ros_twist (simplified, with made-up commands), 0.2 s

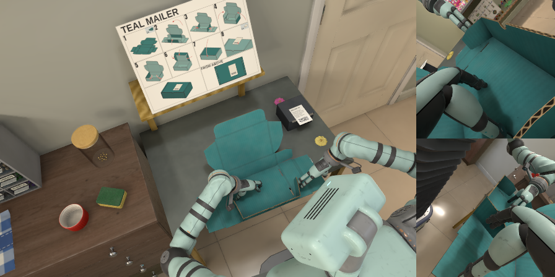R 384 -197 805, 0 5 -100, 1 100 5, 81, tips 13 -11 103, 18 90 104, 4 89 105. L 445 43 773, 0 -2 -100, -2 100 -2, 81, tips 13 9 104, 18 -83 106, 4 -90 104. Base. Camera 41 224 1876, 54 -10 -84, -35 -93 -12

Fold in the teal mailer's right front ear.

right_twist: {linear: {x: 0.046, y: 0.156, z: 0.002}, angular: {x: 0.00, y: 0.00, z: 0.00}}
right_gripper: {position: 0.081}
right_thumb: {thumb_x: 0.000, thumb_y: 0.000, thumb_z: 0.000}
right_index: {index_x: 0.000, index_y: 0.000, index_z: 0.000}
right_middle: {middle_x: 0.000, middle_y: 0.000, middle_z: 0.000}
left_twist: {linear: {x: 0.000, y: 0.000, z: 0.000}, angular: {x: 0.00, y: 0.00, z: 0.00}}
left_gripper: {position: 0.080}
left_thumb: {thumb_x: 0.005, thumb_y: 0.007, thumb_z: -0.001}
left_index: {index_x: 0.000, index_y: -0.005, index_z: -0.006}
left_middle: {middle_x: 0.001, middle_y: -0.009, middle_z: -0.001}
cmd_vel: {linear: {x: 0.000, y: 0.000}, angular: {z: 0.00}}
